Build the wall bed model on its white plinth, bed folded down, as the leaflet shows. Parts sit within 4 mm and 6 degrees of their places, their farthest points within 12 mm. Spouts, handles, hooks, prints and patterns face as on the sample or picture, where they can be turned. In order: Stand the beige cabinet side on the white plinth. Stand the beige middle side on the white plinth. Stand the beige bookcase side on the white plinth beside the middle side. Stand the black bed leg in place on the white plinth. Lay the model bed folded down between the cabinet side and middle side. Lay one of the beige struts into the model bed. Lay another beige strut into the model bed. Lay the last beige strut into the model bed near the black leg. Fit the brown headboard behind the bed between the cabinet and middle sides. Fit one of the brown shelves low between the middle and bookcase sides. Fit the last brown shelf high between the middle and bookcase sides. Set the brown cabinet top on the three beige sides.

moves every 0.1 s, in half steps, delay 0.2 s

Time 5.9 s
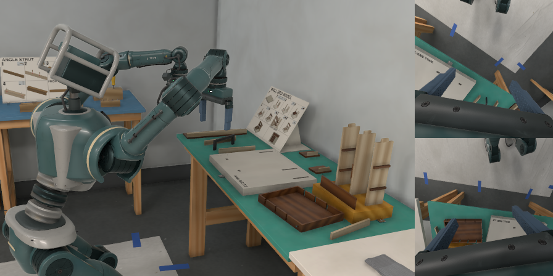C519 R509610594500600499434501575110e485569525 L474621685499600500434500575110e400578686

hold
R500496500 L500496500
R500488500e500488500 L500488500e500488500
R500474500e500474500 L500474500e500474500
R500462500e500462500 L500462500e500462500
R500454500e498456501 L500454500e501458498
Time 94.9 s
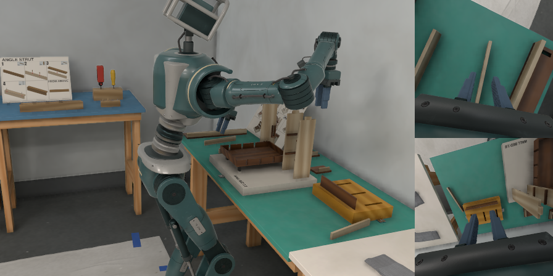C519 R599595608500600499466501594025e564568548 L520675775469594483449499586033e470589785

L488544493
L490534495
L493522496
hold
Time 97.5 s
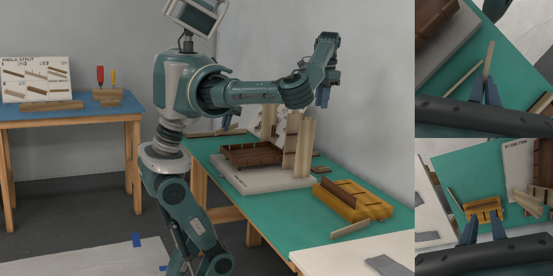C519 R599595608500600499466501594025e564568548 L525661743479594472419499558007e469588785

L551466386499452498500
L553472387499450498500
L561480393498450501500e590498479
L572488400498450501500e597498470
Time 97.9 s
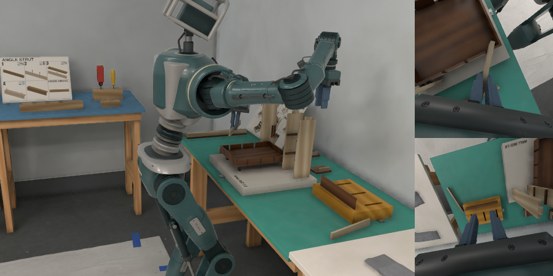C519 R599595608500600499466501594025e564568548 L535653719490594467404499528007e481587784

L584500413500450500500e599502461
L593514428499452498500e593506455
L593528442499456498500e581516452
L583538458500462500500
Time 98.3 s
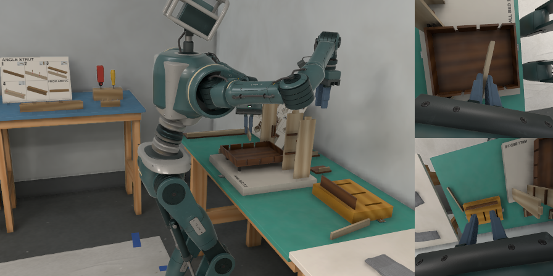C519 R599595608500600499466501594025e564568548 L551651699501594466400499492007e502587777

L565540474500472500500
L541538485499482498500
L522530495499490498500
L506522500
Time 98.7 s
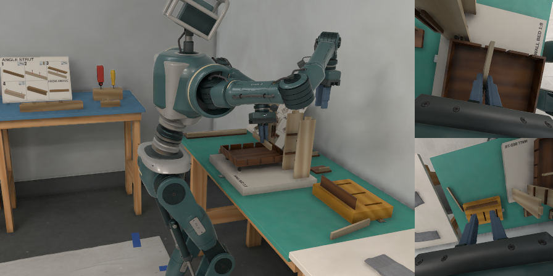C519 R599595608500600499466501594025e564568548 L567660690510594467405499468007e517592767

L501512502
hold
hold
hold
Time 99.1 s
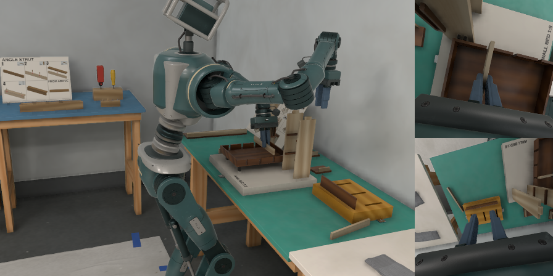C519 R599595608500600499466501594025e564568548 L568663690511594467406499466007e518594766

hold
L502502501502500499500
L502504501
L501506502
L501510502501500502500
L501510502
